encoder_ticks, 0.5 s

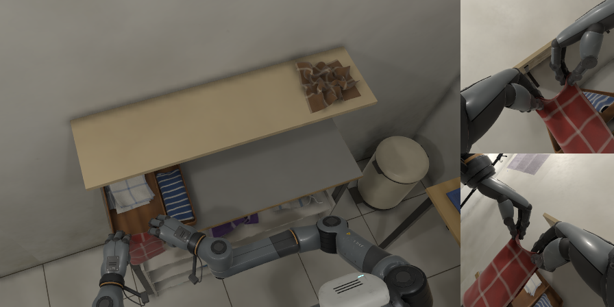R joints 55 4 -74 88 -21 -51 77, 501 313 197, 51 44 -74, 56 49 67, 0, tips 17 41 122, 24 56 124, 6 58 124, -13 52 121. L joints -37 66 15 114 -20 12 85, 507 399 198, 64 -22 -74, -71 22 -67, 0, tips 16 -40 125, 24 -54 126, 6 -52 127, -13 -47 121. Torso joints 576. Base. Camera 18 291 1501, 44 -19 -88, -34 -94 3
2674,2090,1206,3054,1814,1470,2926,0,17,41,122,24,56,124,6,58,124,-13,52,121,1627,2804,2222,3350,1819,2185,3015,0,16,-40,125,24,-54,126,6,-52,127,-13,-47,121,576,0,0,2048

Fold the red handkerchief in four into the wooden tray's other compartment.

2666,2075,1211,2905,1754,1599,2995,0,19,56,116,23,47,120,6,54,122,-14,53,121,1809,2780,2059,3235,1816,2179,2963,0,19,-66,115,23,-39,120,6,-42,122,-12,-47,121,575,0,0,2048
